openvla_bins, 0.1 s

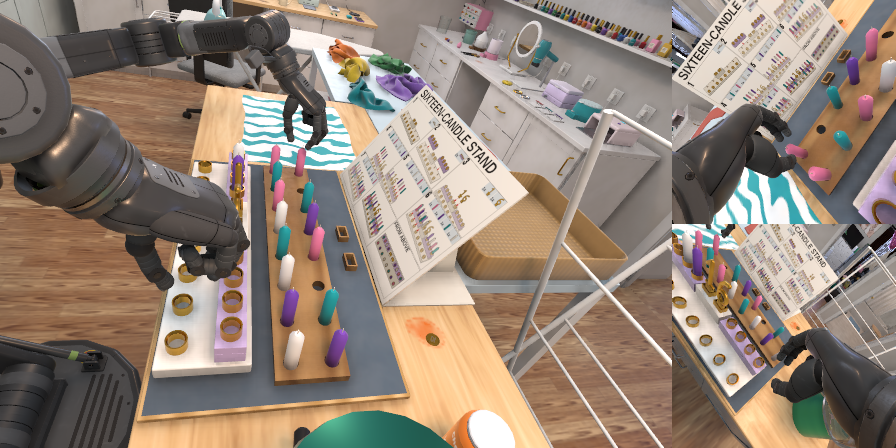R -145 46 366, -20 76 62, 80 -24 55, 29, tips 15 25 124, 24 69 125, 7 69 125, -10 40 66, -21 39 59. L -80 -190 833, -21 76 61, -95 -31 7, 28, tips 14 -25 125, 24 -69 126, 6 -69 125, -10 -40 66, -21 -39 60. Base. Camera 508, 20 -76 -62

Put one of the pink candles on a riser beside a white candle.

128 128 128 128 128 128 78 128 128 128 128 128 128 128 128 128 128 128 128 128 128 128 129 128 128 129 128 128 76 128 128 128 128 128 128 128 128 128 128 128 128 128 128 128 128 128 128
